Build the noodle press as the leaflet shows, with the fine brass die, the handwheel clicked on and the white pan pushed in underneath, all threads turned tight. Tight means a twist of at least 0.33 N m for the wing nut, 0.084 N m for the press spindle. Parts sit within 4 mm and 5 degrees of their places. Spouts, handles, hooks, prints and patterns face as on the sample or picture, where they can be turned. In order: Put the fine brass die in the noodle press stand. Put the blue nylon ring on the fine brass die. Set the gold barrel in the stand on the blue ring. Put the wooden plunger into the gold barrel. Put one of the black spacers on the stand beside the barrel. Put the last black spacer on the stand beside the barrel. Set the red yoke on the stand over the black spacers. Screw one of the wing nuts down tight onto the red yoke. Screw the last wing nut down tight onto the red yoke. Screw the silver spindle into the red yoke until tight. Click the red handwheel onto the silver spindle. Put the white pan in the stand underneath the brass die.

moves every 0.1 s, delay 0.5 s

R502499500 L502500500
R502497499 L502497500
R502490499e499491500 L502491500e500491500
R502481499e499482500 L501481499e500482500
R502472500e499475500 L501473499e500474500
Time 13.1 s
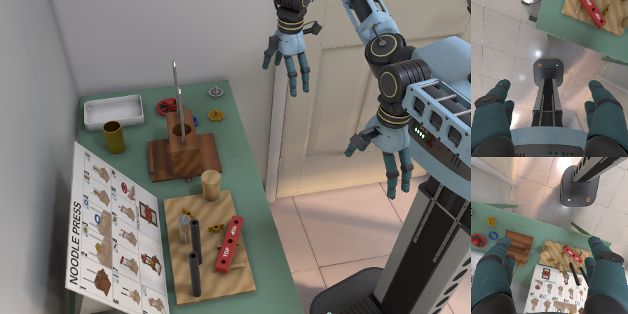C545 R534671495500600500548500412112t519434631i519566631m481566631r481434631e579633554 L575672415500600500452500588112t519566631i519434631m481434631r481566631e609617346

R502467500e498473500 L502467499e500472500
R502468500e498473500 L502468500e500472501
R501470500e498473500 L502470500e500473501
R501474499e499474500 L502474500e500474500
R501476499e500474500 L502476499e500475500
R502481499e502474500 L502482499e499477499
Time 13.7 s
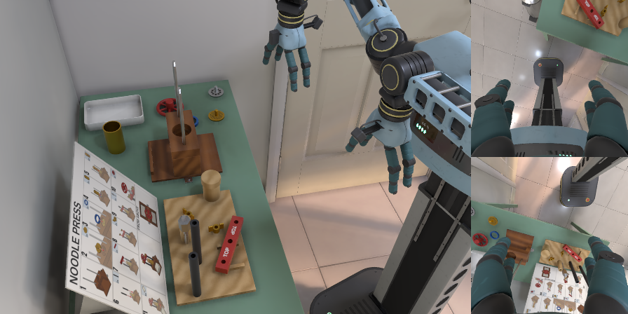C545 R534666495500600500548500412112t519434631i519566631m481566631r481434631e579629554 L574667415500600500452500588112t519566631i519434631m481434631r481566631e609612346

hold
hold
hold
L501499500
hold
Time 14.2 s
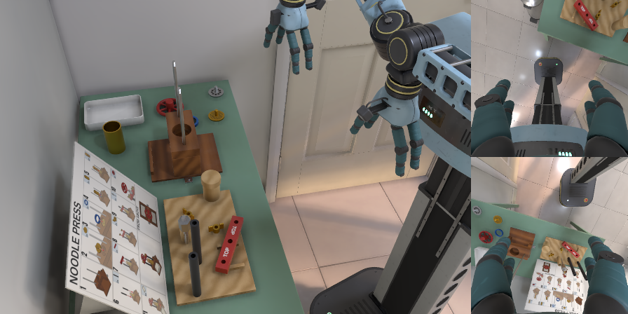C545 R533652495500600500548500412112t519434631i519566631m481566631r481434631e579616554 L575653415500600500452500588112t519566631i519434631m481434631r481566631e609598347

hold
hold
B499496501
B497488504
B494476509
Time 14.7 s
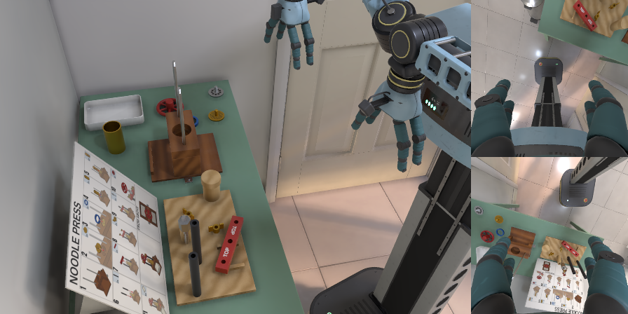C545 R534651495500600500548500412112t519434631i519566631m481566631r481434631e579613554 L574652415500600500452500588112t519566631i519434631m481434631r481566631e609597346

B492466513
B490456516
B489450518
B488446520
B488445520
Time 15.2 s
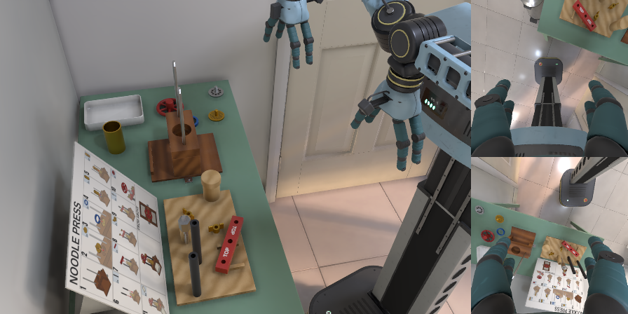C545 R533650496500600500549500413112t519434631i519566631m481566631r481434631e579613555 L574652416500600500451500587112t519566631i519434631m481434631r481566631e609597348

B488446519
B489450518
B490457516
B492466513
B494476509
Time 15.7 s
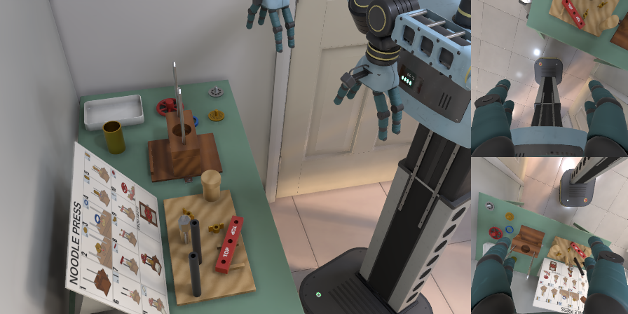C545 R522651515500600500554500416112t519434631i519566631m481566631r481434631e566613574 L569652438500600500446500584112t519566631i519434631m481434631r481566631e608597369

B497487505
hold
hold
hold
hold
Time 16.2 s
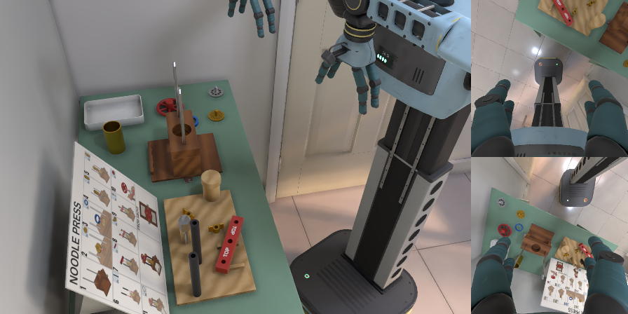C545 R511651531500600500559500419112t519434631i519566631m481566631r481434631e550614593 L562652456500600499441501581112t519566631i519434631m481434631r481566631e606597390

hold
hold
hold
hold
hold
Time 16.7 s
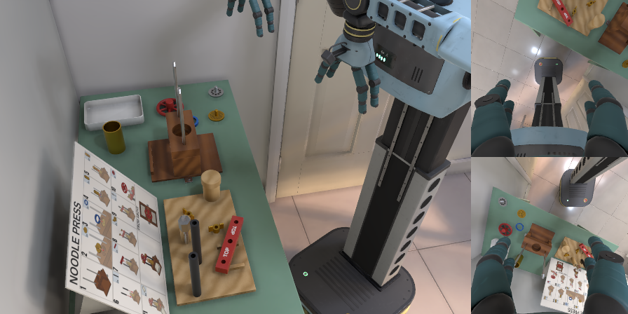C545 R511650530500600500559500420112t519434631i519566631m481566631r481434631e548614595 L562652456500600500441500580112t519566631i519434631m481434631r481566631e606597393

hold
hold
hold
hold
Re492511500
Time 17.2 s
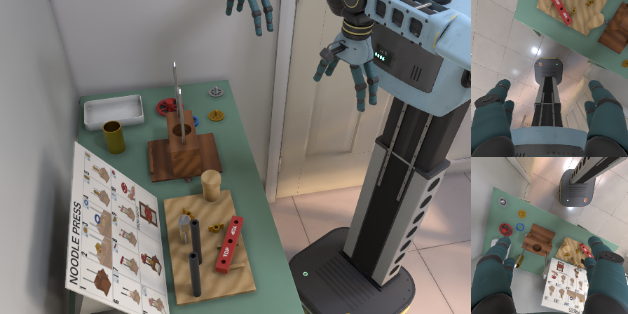C545 R511651531500600500559500420112t519434631i519566631m481566631r481434631e549613595 L562652457500600500441500580112t519566631i519434631m481434631r481566631e605597394

Re486521500
Re483526499
Re483526498
hold
Re491511497
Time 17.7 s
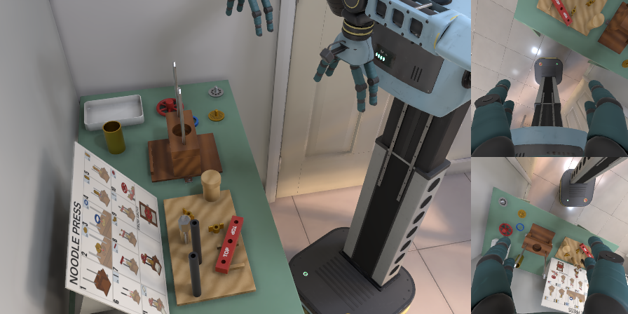C545 R511651531500600500559500420112t519434631i519566631m481566631r481434631e549613595 L562652457500600500441500580112t519566631i519434631m481434631r481566631e605597394

hold
hold
hold
hold
R499505502
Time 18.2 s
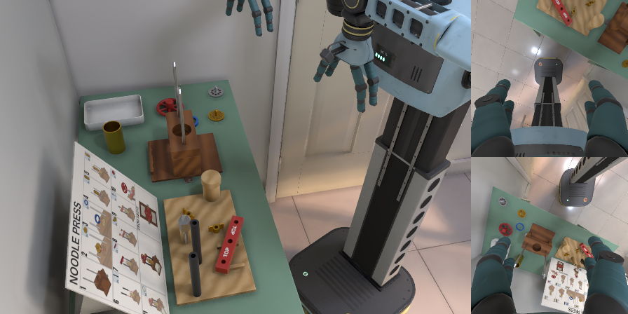C545 R511651531500600500559500419112t519434631i519566631m481566631r481434631e543623595 L562652457500600500441500580112t519566631i519434631m481434631r481566631e605597394

R495512505499501501500t500506502i500491503m500491503r500509503
R488525511498502502500t500504500i500496500m500496500r500504500
R482535516498504504500t500508502i500487503m500487503r500513503
R478545521497505505500t500520503i500469503m500469503r500531503
R477551523497505506500t500507499i500495498m500495498r500505498
R479555524497505506500t500501500i500499500m500499500r500501500
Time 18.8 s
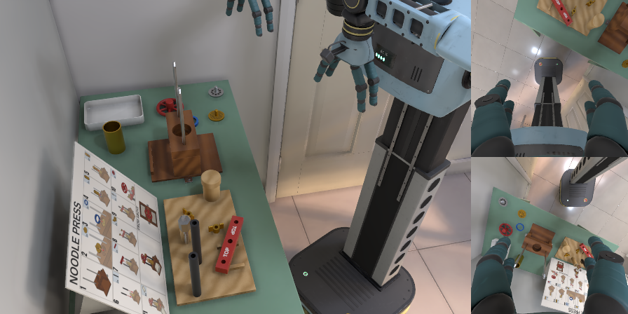C545 R510651531500600500559500420112t519434631i519566631m481566631r481434631e544623595 L562652457500600500441500580112t519566631i519434631m481434631r481566631e605597394

R481557524497505506500t500509499i500486498m500486498r500514498e520497505
R484558523497505506500t500499498i500504497m500504497r500496497e514499503
R487559523497505506500t500504498i500501497m500501497r500499497
R489559523498505506500t500498499i500503498m500503498r500497498
R489559524498505506500t500513499i500481498m500481498r500519498
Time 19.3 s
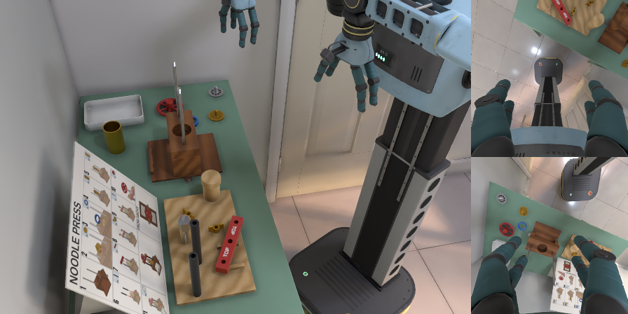C545 R502669539496600496555499416079t519450633i519546634m481546634r481454634e555620599 L562652457500600500441500580112t519566631i519434631m481434631r481566631e605597394

R490559523498505506500t500508499i500497499m500497499r500503499
R490560523497505506500t500510499i500496499m500496499r500504499
R490560523497505506500i500499500m500499500r500501500e488509499
R490560523498505506500t500506500i500487499m500487499r500513499
R490560523498505506500i500496500m500496500r500504500
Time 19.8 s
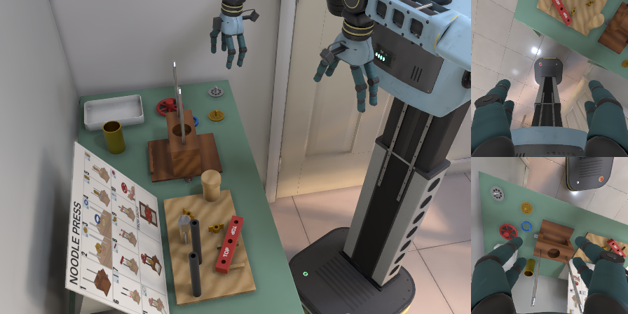C545 R495694548488599493549499413075t519453632i519545632m481545632r481455632e558619599 L562652457500600500441500580112t519566631i519434631m481434631r481566631e605597394

R490560523498505506500t500505500i500495500m500495500r500505500
R490560523498505506500t500505500i500495500m500495500r500505500
R490559523498505506500t500505500i500495500m500495500r500505500
R490557522498505506500t500505500i500495500m500495500r500505500
R491553520499505506500t500505500i500495500m500495500r500505500
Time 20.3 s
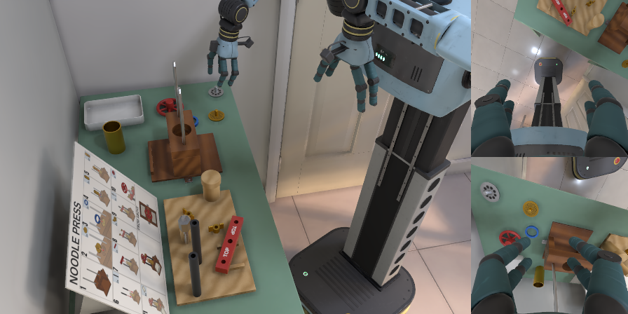C545 R489719558480597490542499409049t519466631i519532631m481532631r481468631e552623599 L562652457500600500441500580112t519566631i519434631m481434631r481566631e605597394

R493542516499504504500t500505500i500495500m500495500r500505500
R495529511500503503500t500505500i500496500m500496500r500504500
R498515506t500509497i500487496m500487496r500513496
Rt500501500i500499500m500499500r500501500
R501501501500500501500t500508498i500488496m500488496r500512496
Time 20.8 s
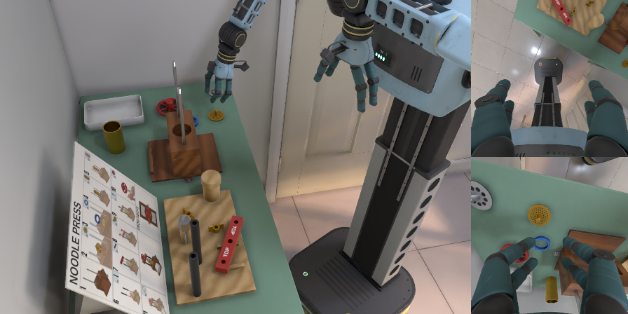C545 R484744568472595488536499407036t519473631i519526631m481526631r481474631e539631594 L562652457500600500441500580112t519566631i519434631m481434631r481566631e605597394

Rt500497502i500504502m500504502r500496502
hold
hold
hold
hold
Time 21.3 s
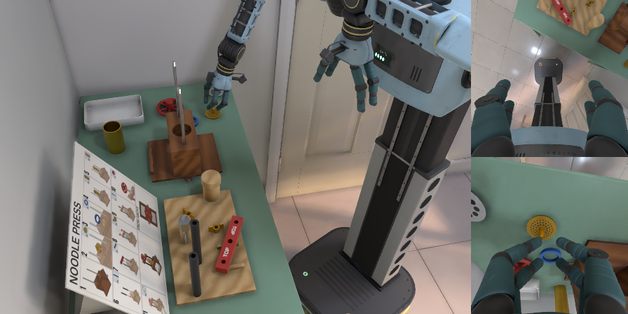C545 R482754572468594489533500405020t519481630i519517630m481517630r481483630e534635591 L562652457500600500441500580112t519566631i519434631m481434631r481566631e605597394

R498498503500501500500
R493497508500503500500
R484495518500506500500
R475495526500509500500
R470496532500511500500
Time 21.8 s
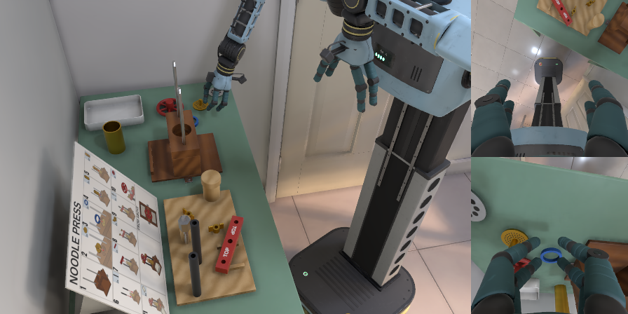C545 R482755572468594489533500406025t519479631i519520631m481520631r481480631e534635591 L562652457500600500441500580112t519566631i519434631m481434631r481566631e605597394

R469499532500511500500
R475501526500509500500
R482503518500506501500
R490502509
hold
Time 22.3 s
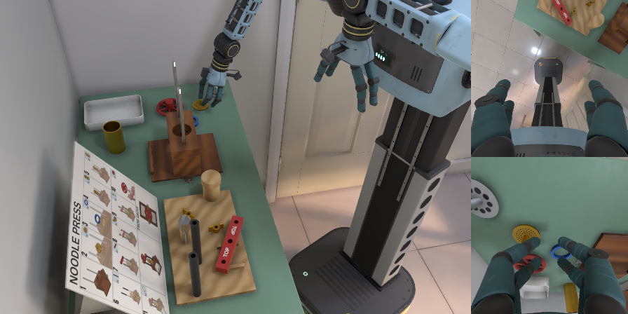C545 R475753580467594492524500403025t519479631i519521631m481521631r481479631e533636590 L562652457500600500441500580112t519566631i519434631m481434631r481566631e605597394

R500499501
hold
hold
hold
hold
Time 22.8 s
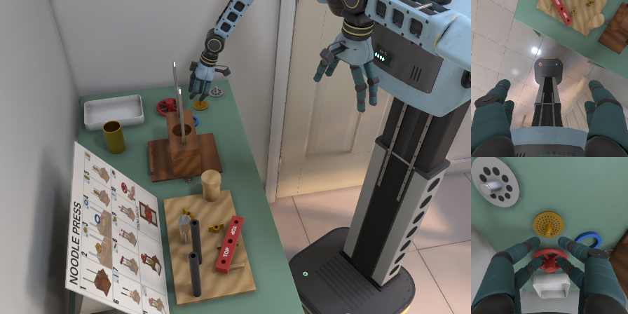C545 R467754587466594494516500401025t519479631i519521631m481521631r481479631e529639587 L562652457500600500441500580112t519566631i519434631m481434631r481566631e605597394

R503498499
hold
R503497499
hold
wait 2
R501501499
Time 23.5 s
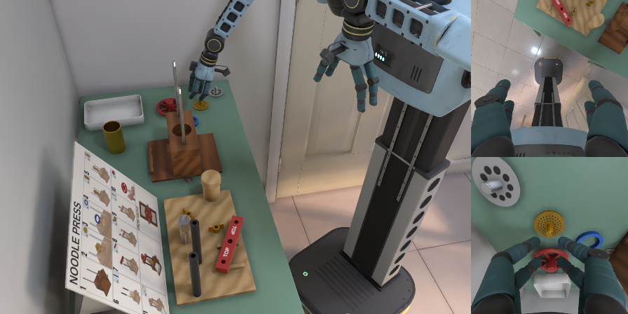C545 R467754587466594494516500401025t519479631i519521631m481521631r481479631e529639587 L562652457500600500441500580112t519566631i519434631m481434631r481566631e605597394

R501503499
R501508499
R501511499
R501513499
R501513500501501500500t500506500i500495500m500495500r500505500
R501511500
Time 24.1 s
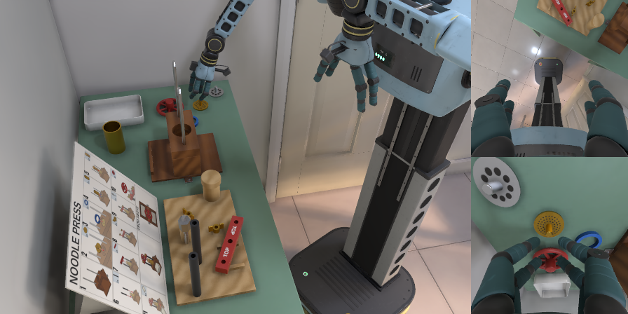C545 R467754587466594494516500401025t519479631i519521631m481521631r481479631e529639587 L562652457500600500441500580112t519566631i519434631m481434631r481566631e605597394

R502508500t500506500i500495500m500495500r500505500
Rt500506500i500495500m500495500r500505500
Rt500506500i500495500m500495500r500505500
Rt500502500i500497500m500497500r500503500
Rt500504498i500493498m500494498r500506498
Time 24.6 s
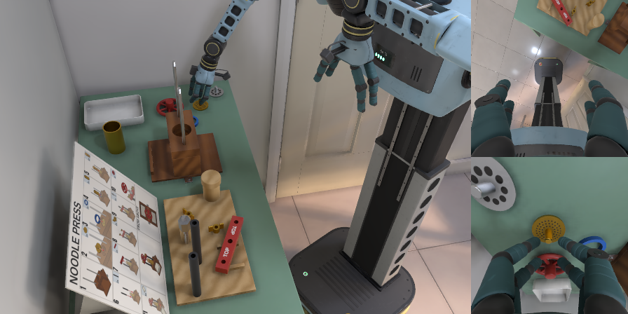C545 R467760587466594495516500401021t519482632i519519631m481519631r481481631e526643584 L562652457500600500441500580112t519566631i519434631m481434631r481566631e605597394

Rt500508496i500487494m500488495r500512495
Rt500512494i500482491m500484492r500516492
Ri500483492
Rt500512495i500482492m500489494r500511494
hold
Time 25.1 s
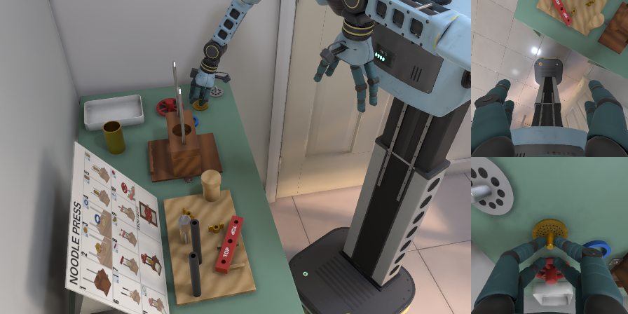C545 R467761587466594495515500401009t519488632i519514632m481512631r481488631e526644583 L562652457500600500441500580112t519566631i519434631m481434631r481566631e605597394

Ri500481491m500488494r500512494
hold
Rt500512495
R501497499
R501495499
R502489497
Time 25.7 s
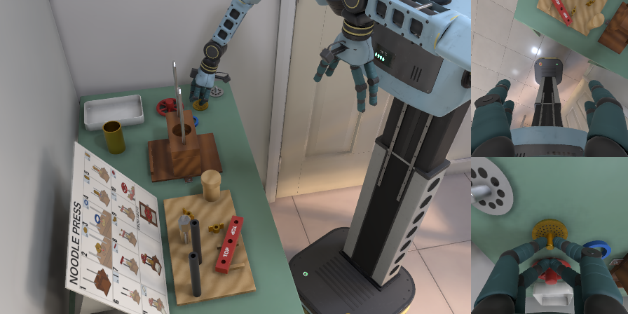C545 R467761587466594495515501401006t519490630i519512631m481506628r481494628e526644583 L562652457500600500441500580112t519566631i519434631m481434631r481566631e605597394

R502480494
R503469487499500500500
R504458479
R504449472500499500500
R504443467
R504440464
R505440462
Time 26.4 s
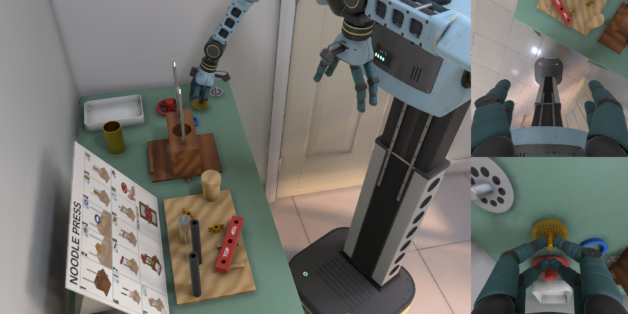C545 R467759587466594495515501401006t519490631i519512631m481506628r481494628e527642585 L562652457500600500441500580112t519566631i519434631m481434631r481566631e605597394

R505441460500499500500
R506443457500498500500
R507446455
R508448452
R508450450
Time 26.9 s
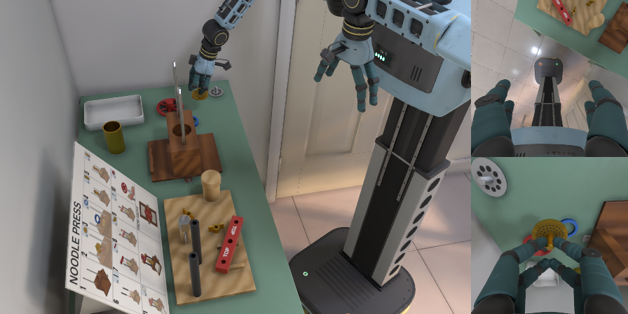C545 R468736574467594495516500401006t519490631i519512631m481506628r481494628e541630595 L562652457500600500441500580112t519566631i519434631m481434631r481566631e605597394

R508453447
R507456445
R504460442500498500500
R496464442
R486469444
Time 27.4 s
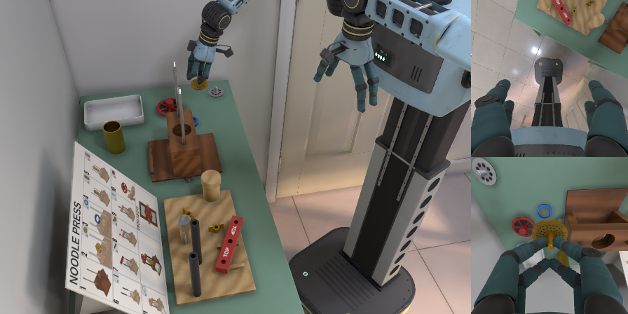C545 R470713556466594495517501401006t519490631i519512631m481506628r481494628e546627597 L562652457500600500441500580112t519566631i519434631m481434631r481566631e605597394

R475478451
R468490461499499500500
R469505473
R478520485
R489533494
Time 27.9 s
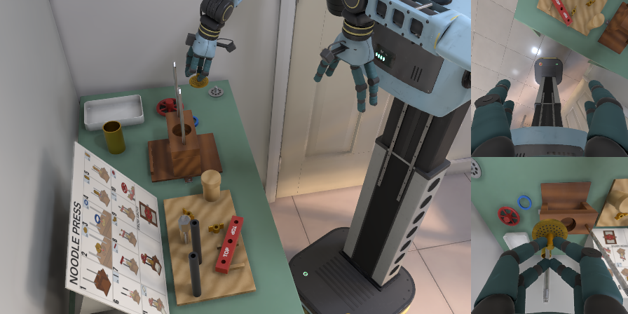C545 R471697535466594495518501402006t519490631i519512631m481506628r481494628e539629594 L562652457500600500441500580112t519566631i519434631m481434631r481566631e605597394

R497541499i500480490
R501545500
R502546500
R502546501
R502544501
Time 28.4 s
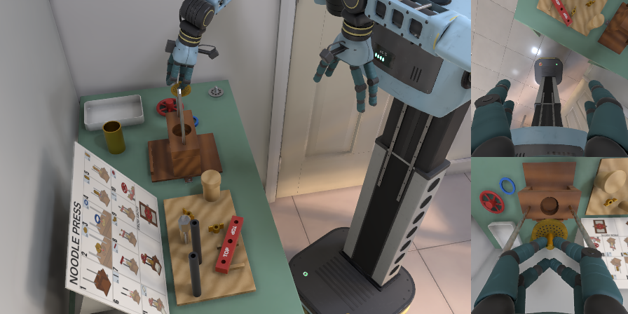C545 R459695520467594494519501402006t519490631i519512631m481506628r481494628e524635583 L562652457500600500441500580112t519566631i519434631m481434631r481566631e605597394

R502538501
R503529500
R502518501
hold
hold
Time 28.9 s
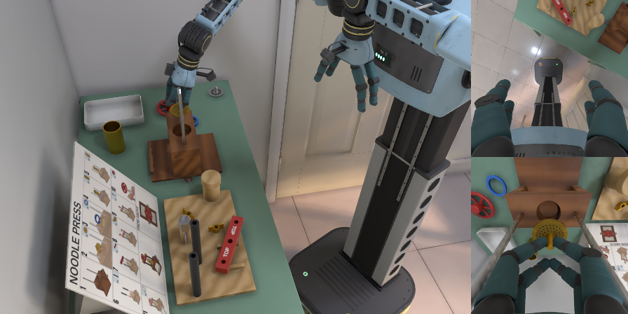C545 R457713519467594494519500402006t519490631i519512631m481506628r481494628e521639580 L562652457500600500441500580112t519566631i519434631m481434631r481566631e605597394

hold
hold
R502502500
R502506500
R502510501499499500500
